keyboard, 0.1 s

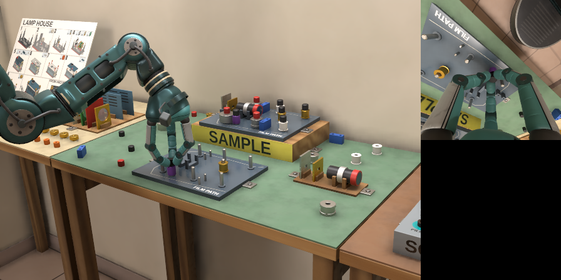R -107 430 1062, 1 100 0, -88 0 47, 9, tips 0 -9 151, 13 8 151, -12 7 151. Base. Camera 480, -2 35 94, 100 6 0

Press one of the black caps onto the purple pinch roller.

> f4 z9
